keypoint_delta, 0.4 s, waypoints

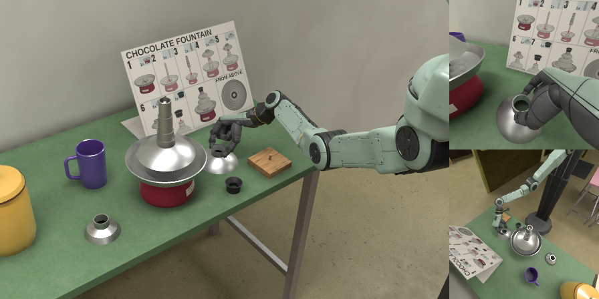R 34 1076 1437, -37 86 -33, -66 1 75, 24, tips 20 26 148, 24 87 151, 8 53 79, -14 50 71. Camera 1128, 3 60 80, 100 -5 0

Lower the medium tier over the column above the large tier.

R499464499491500511510500489t505540486i502459484m500501497r500501497
